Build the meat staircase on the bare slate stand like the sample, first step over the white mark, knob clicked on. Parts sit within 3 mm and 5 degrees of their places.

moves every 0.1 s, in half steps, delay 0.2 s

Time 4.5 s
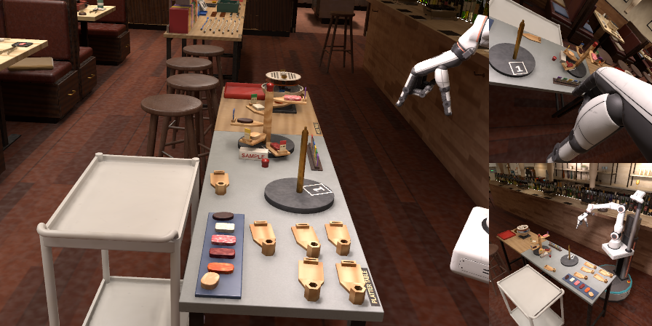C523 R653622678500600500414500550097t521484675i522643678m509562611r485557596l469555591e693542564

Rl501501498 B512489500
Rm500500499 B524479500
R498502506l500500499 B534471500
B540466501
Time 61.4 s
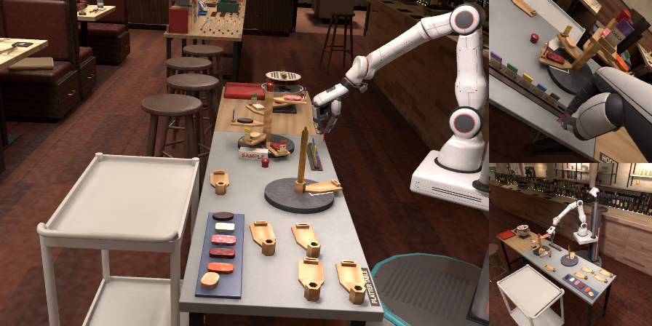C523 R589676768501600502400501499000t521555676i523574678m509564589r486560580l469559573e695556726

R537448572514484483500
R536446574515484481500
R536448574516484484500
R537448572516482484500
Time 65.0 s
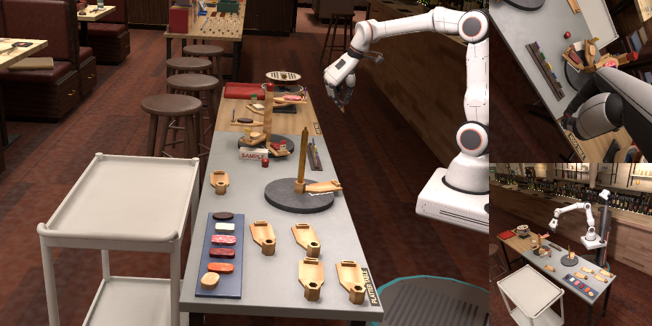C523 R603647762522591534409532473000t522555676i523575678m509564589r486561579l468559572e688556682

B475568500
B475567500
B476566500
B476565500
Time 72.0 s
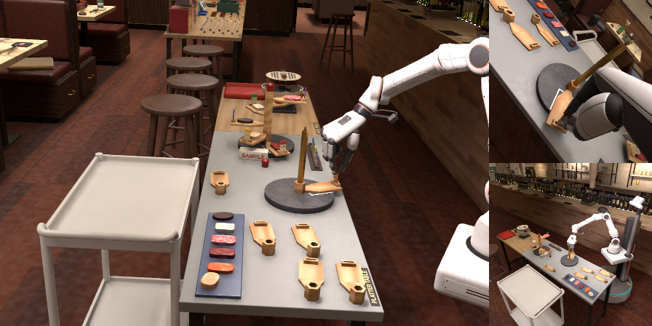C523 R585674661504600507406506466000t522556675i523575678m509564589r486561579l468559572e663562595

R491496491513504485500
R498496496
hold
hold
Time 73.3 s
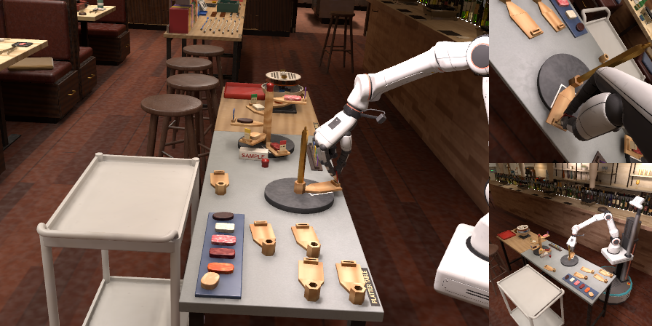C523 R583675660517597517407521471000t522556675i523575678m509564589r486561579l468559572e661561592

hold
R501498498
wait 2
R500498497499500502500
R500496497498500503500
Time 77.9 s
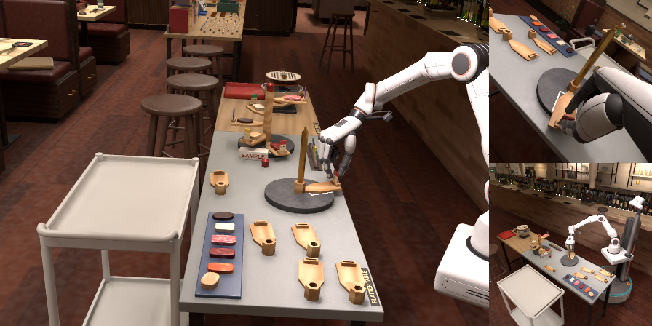C523 R584679663499598482406493465004t521548677i522585678m509561605r486557594l470555585e658571610

hold
R501474498
R502452494500502500500t500497500i499503500
R500438476503512500500t500492500i499508500
R499440453503522500500t500489500i499511500
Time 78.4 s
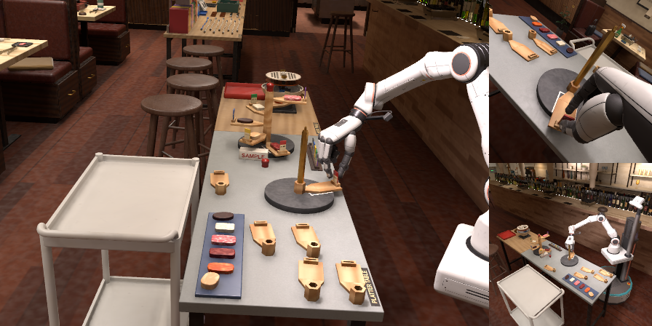C523 R584677663499598482406493465004t521548677i522585678m509561605r486557594l470555585e659571610

R492444431503530500500
R486452419504536498500
R478460413504538498500
R470462411503538500500
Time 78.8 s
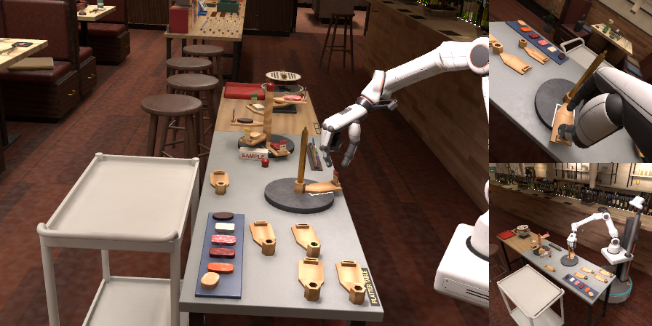C523 R583664654496599484402493480019t521538677i522595678m509562605r486557594l470555585e665561595

R459468413501536498500
R450474414501536498500
R449482423503532500500
R451486434503526500500
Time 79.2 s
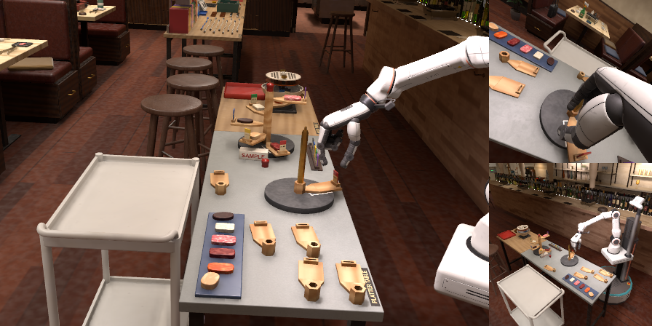C523 R576657635494599488400495509021t521537677i522596678m509562605r486557594l470555585e675555573

R450490443501522498500
R452494450500520500500
R453496452500520500500
R455498456500518500500
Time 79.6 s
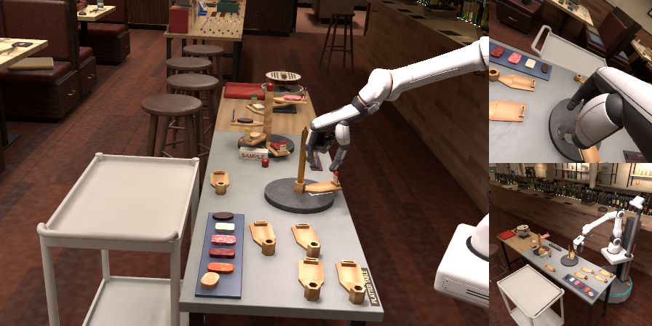C523 R564654619494599491405497532021t521537677i522596678m509562605r486557594l470555585e681554566

R454498458502516501500
R457502460500516500500
R455502459500518500500
R449504457500520500500
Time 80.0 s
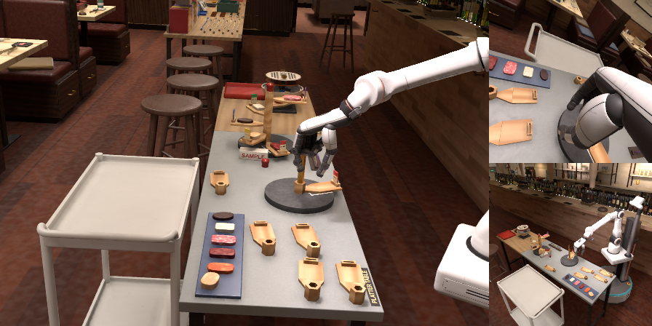C523 R555654610494600493410497543021t521537677i522596678m509562605r486557594l470555585e679554566

R443508453501522498500
R438510449501524498500
R429516441501528498500
R421520432501532498500
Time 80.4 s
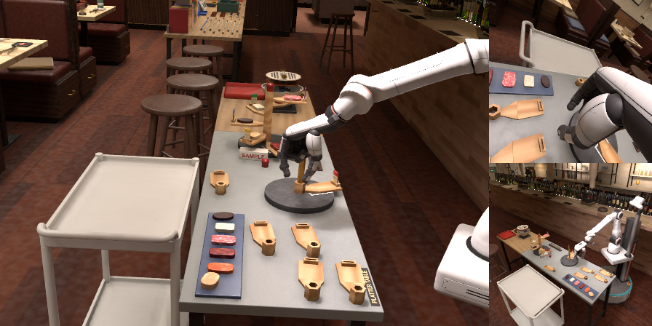C523 R544655601494600494417498556021t521537677i522596678m509562605r486557594l470555585e671555567

R419522431502536497500
R423524432502538497500
R428528432501536498500
R430530432501536498500
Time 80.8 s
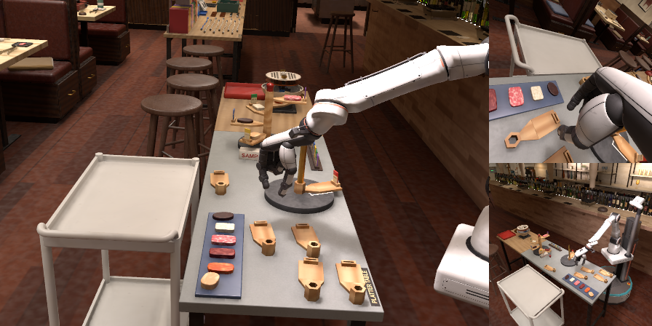C523 R527659587495600496433500574021t521537677i522596678m509562605r486557594l470555585e653560565

R439530438500536497500
R444530437500538497500
R449532440500538497500
R454532441500534497500
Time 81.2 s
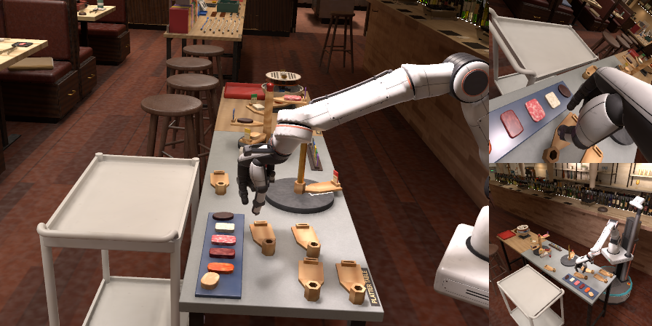C523 R511666572497600498457500590021t521537677i522596678m509562605r486557594l470555585e630572558

R462532449500530497500
R470530455500528497500
R478530462497524498500
R486530471497518498500
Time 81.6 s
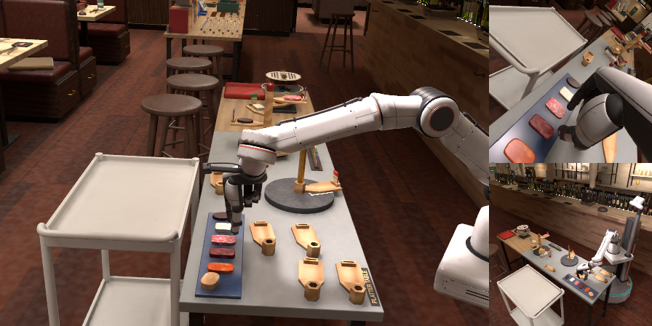C523 R501673559499600499483501599021t521537677i522596678m509562605r486557594l470555585e612591549

R493524483498512499500
R497512493
hold
hold
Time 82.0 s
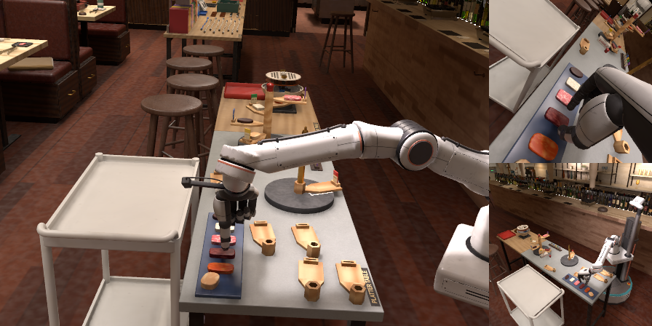C523 R497680552500600498498502600021t521537677i522596678m509562605r486557594l470555585e603609545

hold
hold
hold
R503496502
hold
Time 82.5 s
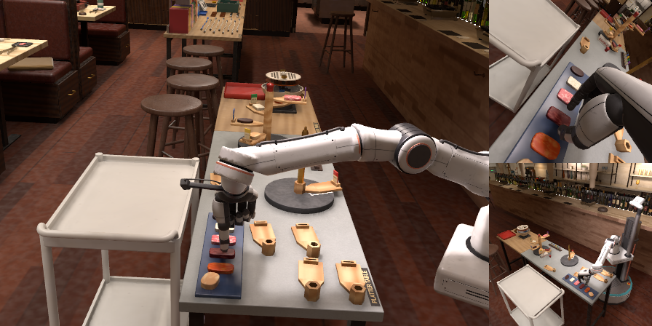C523 R497680552500600498498502600021t521537677i522596678m509562605r486557594l470555585e603610545

R503496502
hold
hold
R499494504502502501500
R495494507504504501500
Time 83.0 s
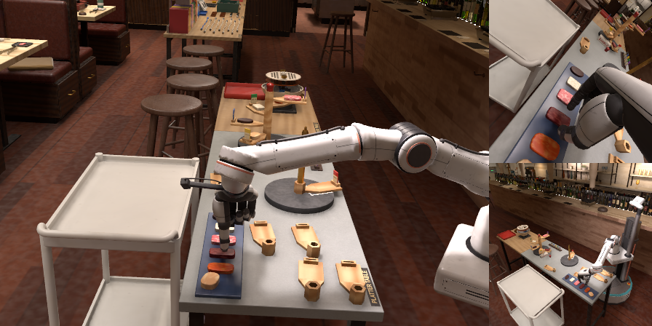C523 R497680552500600498498502600021t521537677i522596678m509562605r486557594l470555585e603609545

R493504507503504500500
R492514504502502501500
R497510505502502501500
R502502501
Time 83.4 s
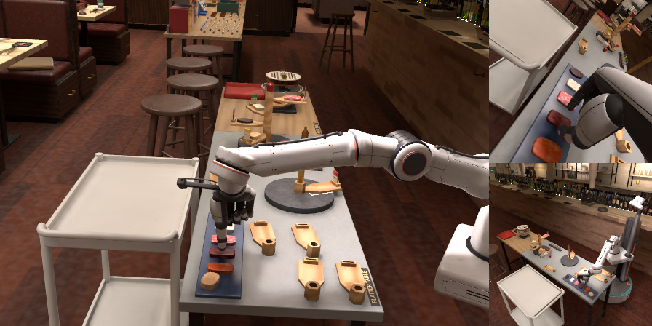C523 R495681553500600500501500600021t521537677i522596678m509562605r486557594l470555585e601615545

hold
hold
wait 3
R506498499
hold
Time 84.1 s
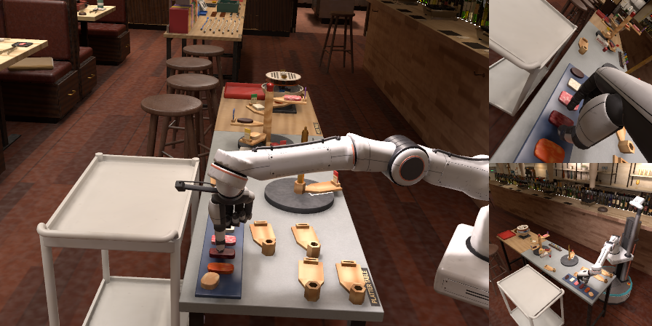C523 R494682554500600500501500600021t521537677i522596678m509562605r486557594l470555585e600618545

hold
hold
R502516501
R502534501499500502500
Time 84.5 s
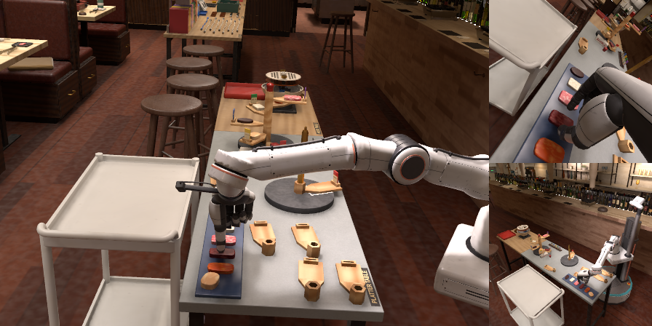C523 R495682553500600500501500600021t521537677i522596678m509562605r486557594l470555585e600617545

R503534502
R503516502
R502504501
hold
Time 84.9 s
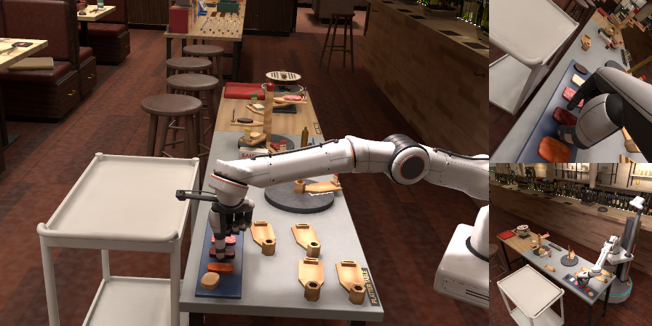C523 R495688553500600500501500600021t521537677i522596678m509562605r486557594l470555585e600617545

hold
hold
R504500501
hold
hold
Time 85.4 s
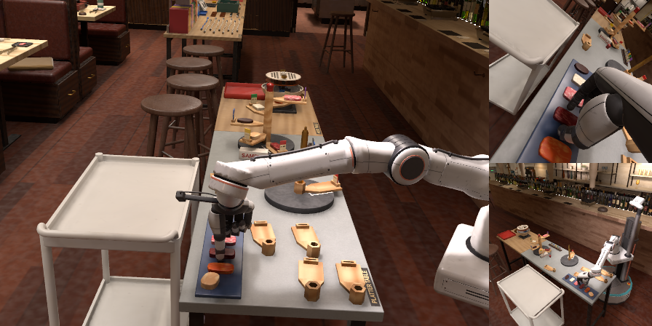C523 R494689554499600500501500600021t521537677i522596678m509562605r486557594l470555585e600617545

hold
R502500501
R502502501
hold
hold
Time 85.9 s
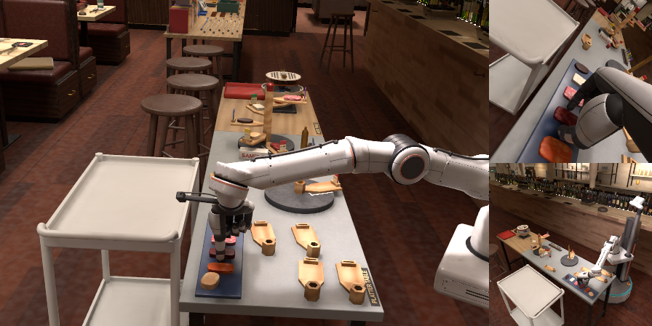C523 R494689553499600500501500600021t521537677i522596678m509562605r486557594l470555585e600617545

Rt500505500i499498500
R504496501t500507500i499496500
Ri500495500
Rt500505500i501495500
Rt500502499i500497499
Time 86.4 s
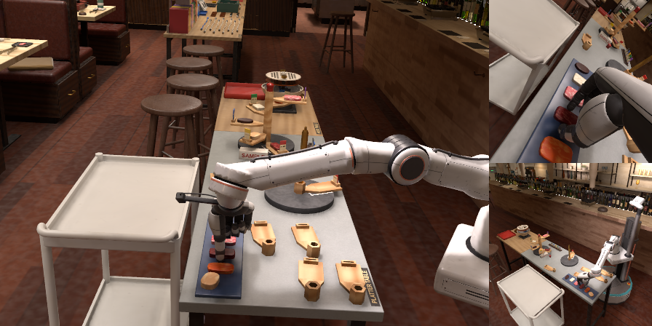C523 R494689554499600500501500600016t521540677i521595678m509561605r486557594l470555585e600617545

Rt501505498i501494498m500500497r500500497l500501497
Rt501506498m500500495r500500496l501500496
Rr500500496l501501496
Ri500495499m500500495r500500496l501501496
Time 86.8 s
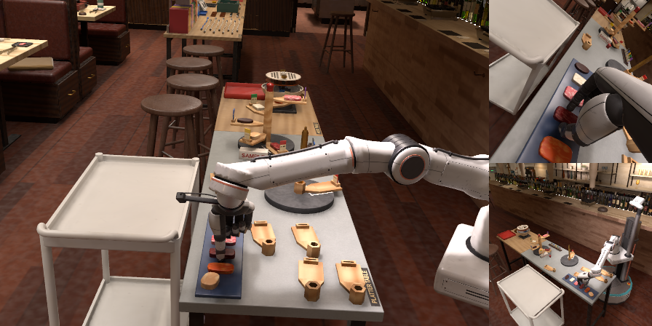C523 R495689553499600500501500600013t521542676i522592678m509562603r486557592l470556583e600617545

Rm500500496r500500496
Rm500500496r500501496l500501497
Rm500500496r500501496l500501497
R502494501
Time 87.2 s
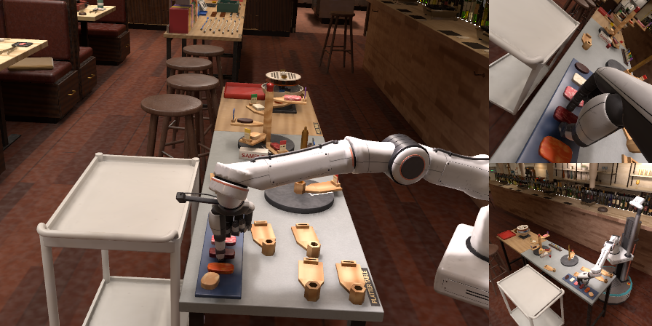C523 R495689553499600500501500600013t521543676i522592678m509562598r486557587l470557579e600617545

R505478503m500501497r499501497l500501497
R513462509
R528456519
R544462528m500501499r500502499
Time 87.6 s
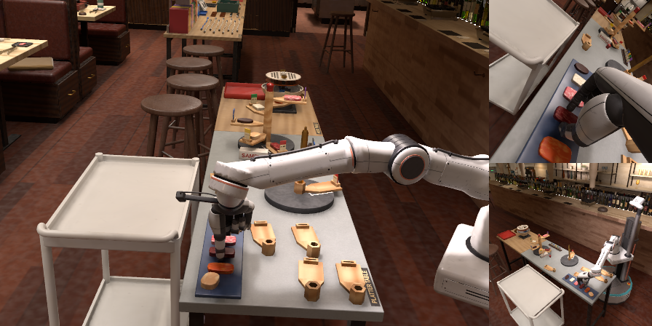C523 R495688554499600500501500600013t522543676i522592678m509562594r486558583l470558575e600616545

R554466535
R565470543500498500500
R575474553
R585478560501498498500
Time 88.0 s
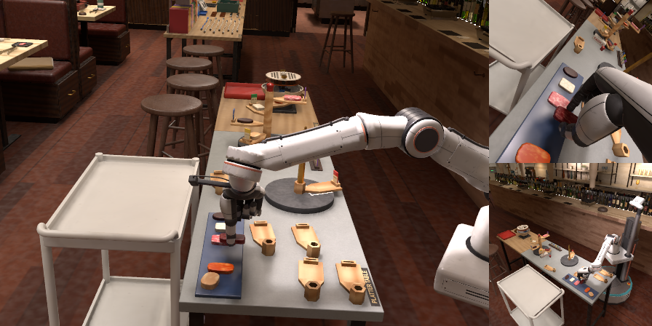C523 R502680559499600500501500600014t522543676i522592678m509563592r486560582l469559574e608598548

R587482561501496498500
R587484564501496498500
R589484565501496498500
R586486565501494498500
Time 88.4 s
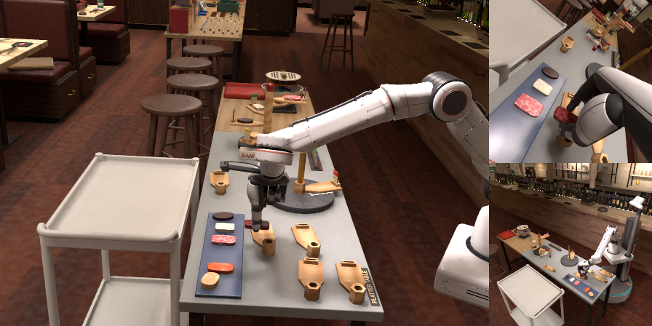C523 R522675573498600500498500600014t522543676i522592678m509564592r486560582l469559574e627574556

R585488567501492498500
R584488568501492496500
R583490570502492497500
R579490572501490498500
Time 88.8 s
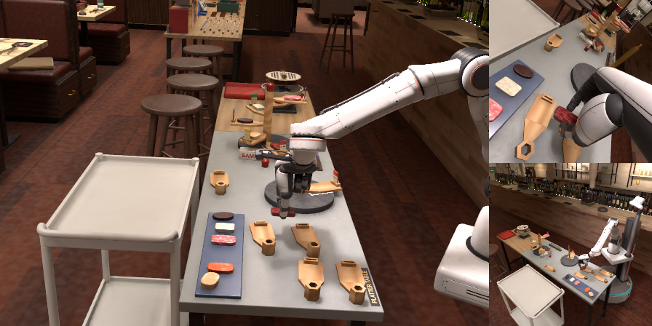C523 R538673586498600499493500600014t522543676i522592678m509564592r486560582l469559574e640565561

R579492575501490498500
R574494579501488498500
R569496583501486498500
R562498585503486500500
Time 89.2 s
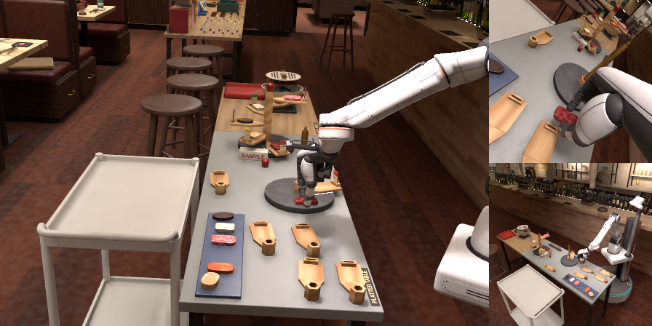C523 R555671602499600499485501599014t522543676i522592678m509564592r486560582l469559574e657558566

R557500589503486500500
R548504595503486500500
R539508598502486501500
R531514599502488501500
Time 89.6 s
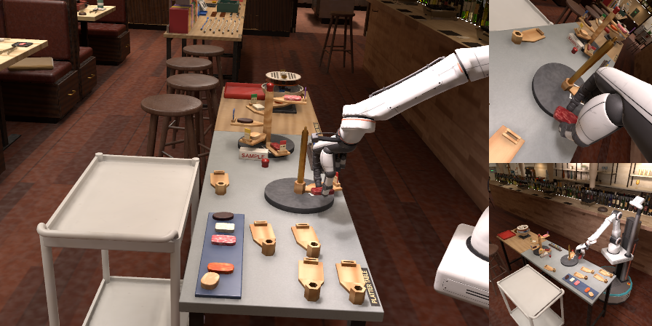C523 R569671621500600499474501597014t522543676i522592678m509564592r486560582l469559574e669555568

R522518601503488500500
R512522598503490500500
R505526594503492500500
R501524569
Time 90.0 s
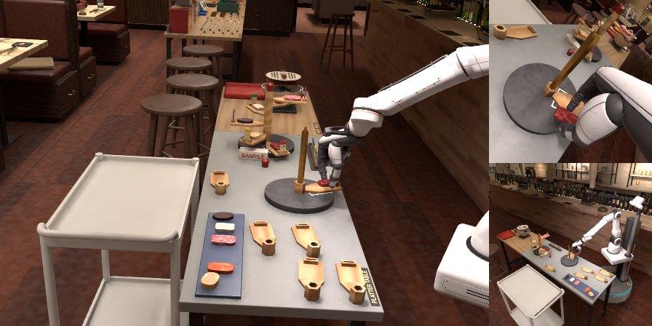C523 R576674642500600499464501593014t522543676i522592678m509564592r486560582l469559574e669556572

R499520543503500502500
R498510520503500502500
hold
hold
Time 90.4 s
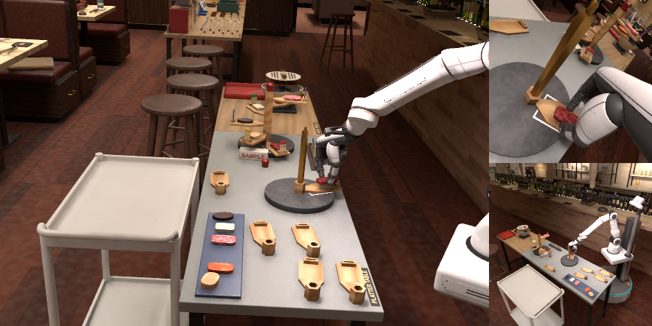C523 R576680657500600499460501592014t522543676i522592678m509564592r486560582l469559574e663558579

hold
hold
hold
hold
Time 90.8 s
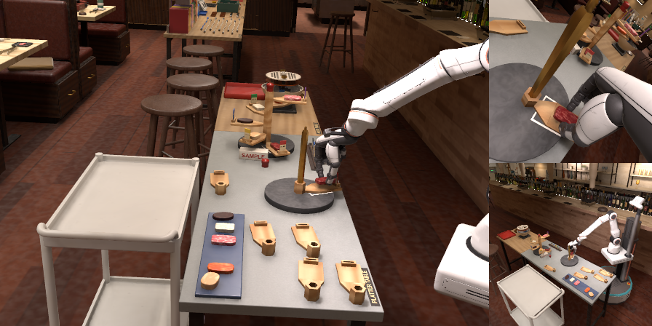C523 R576681658500600500460500592014t522543676i522592678m509564592r486560582l469559574e663558580

R500500500
hold
R500498500
hold
hold
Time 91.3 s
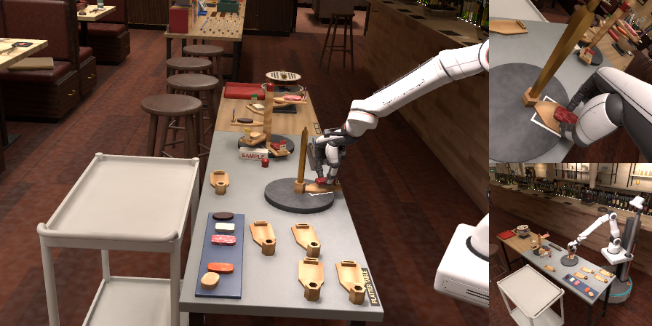C523 R576681658500600500460500592014t522543676i522592678m509564592r486560582l469559574e662558580

R498504499
R496510499503498500500
R496512499
R500512500t500504499i500496499
R502508501t500501500i500499500
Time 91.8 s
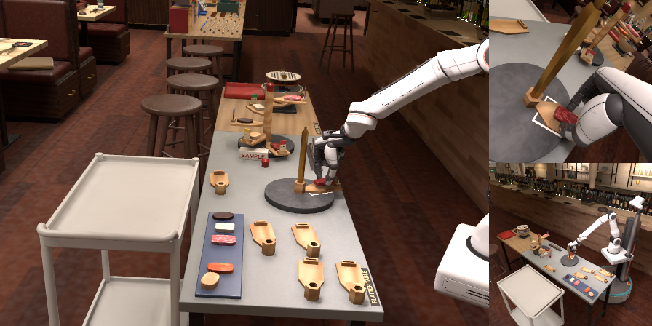C523 R575682659500600501459499591014t522543676i522592678m509564592r486560582l469559574e661558580

Rt500499500i500501500
Rt500499500i500501500
R501498498t500498500i500502500
Rt500498500i500502500
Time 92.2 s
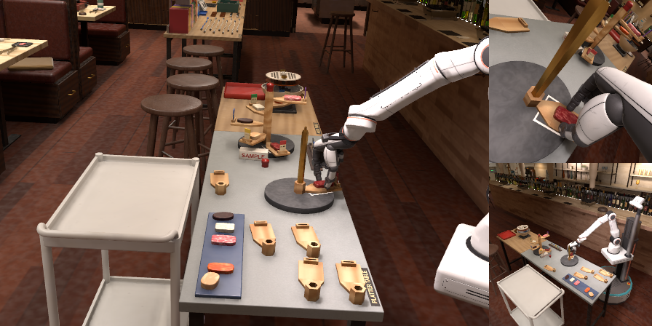C523 R575684659500600501459499591015t521541677i521594678m509564592r486560582l469559574e660559581

Rt500497500i500503500
Rt500496500i500501500m500500503r500498504l501498503
Ri500501500m500502505r500497505l500498505
R502496501m500499509r500496505
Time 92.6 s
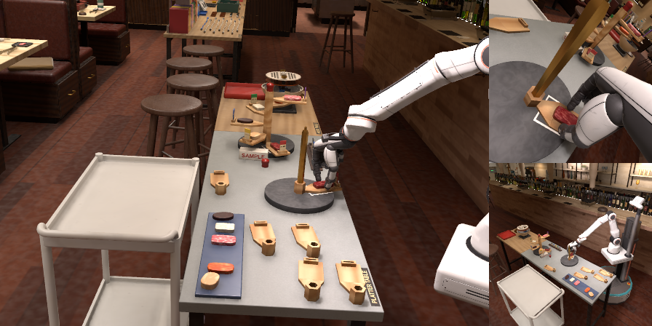C523 R575684659500600501459499591020t521539677i521596678m509564592r486560582l469558574e660559581

R502482501m500499506r500497505
R502464497500498500500t500497500i500502500m500500504r500500503l501500502
R506458477499494502500m499500503r500500503l501500502
R508462457498488503500t500497500i500502500r500500503l500500502
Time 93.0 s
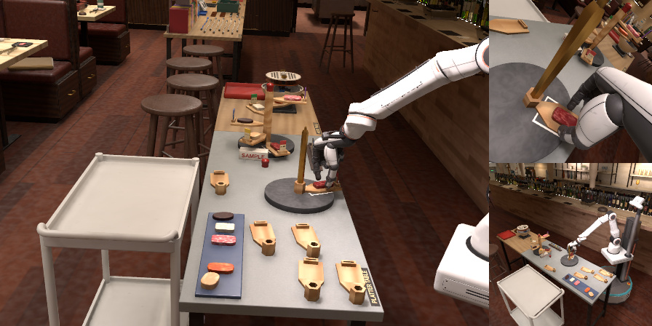C523 R575681659500600501459499591022t521536676i522597678m509563600r486555589l469556579e661559581

R509462431497480505500m500500503r500500503l500500502
R510464409495472507500m500500502l500500502
R508470401494468508500m500499502r500501502l500500502
R505478396491466509500l501500502
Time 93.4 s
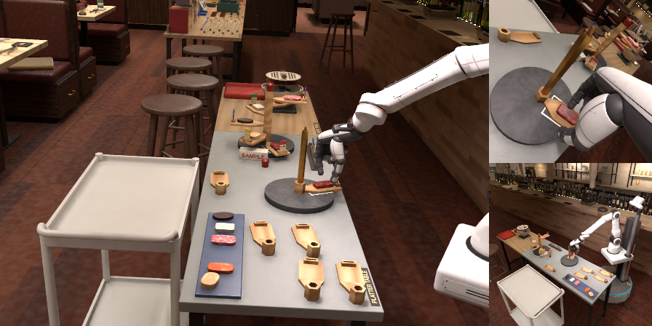C523 R576672644496600499446499584027t521533676i522600678m509563604r486556593l469556582e674555570

R500484395490466508500
R497490396491466506500l501499501
R495494392488466506500l500499501
R494498393488466506500
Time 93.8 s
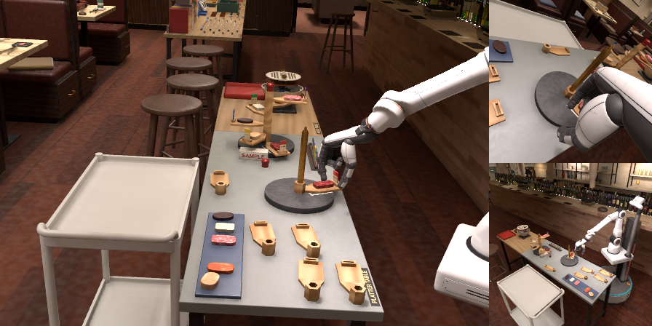C523 R576668624492600494429498570026t521533676i522600678m509562605r486557594l470556584e684554564

R493502395488464506500
R492506392487464505500
R491506394485464504500
R493508395485464504500
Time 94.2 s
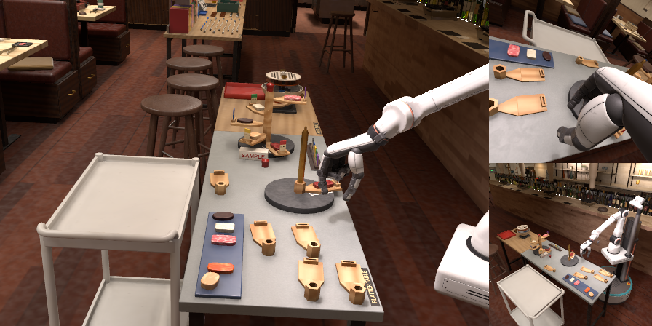C523 R575669598491598485412499547026t521533676i522600678m509562605r486557594l470555585e693555559

R492508397487464505500
R495510396485464504500
R496512397484464501500
R496514397484464501500
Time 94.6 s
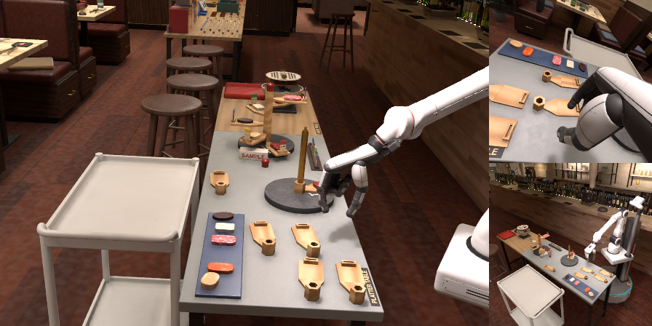C523 R573670578494597477403499524026t521533676i522600678m509562605r486557594l470555585e694555560

R495514399484466501500
R497514400486466500500
R501514398486464500500
R504514400486464500500
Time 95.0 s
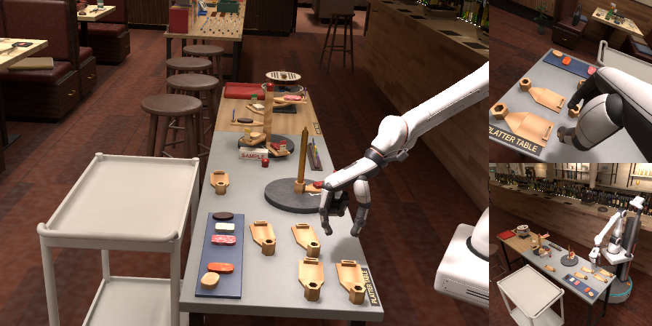C523 R573673555501595468400500498026t521533676i522600678m509562605r486557594l470555585e688554563

R507514400486464500500
R510514402485466497500
R513512409486468495500
R515512415488470496500
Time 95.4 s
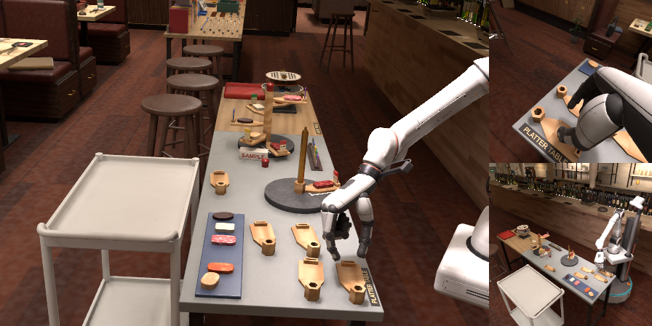C523 R574677533512592462404500471026t521533676i522600678m509562605r486557594l470555585e678554565

R515510440491480499500
R512508462494488498500
R507504483496494499500
hold
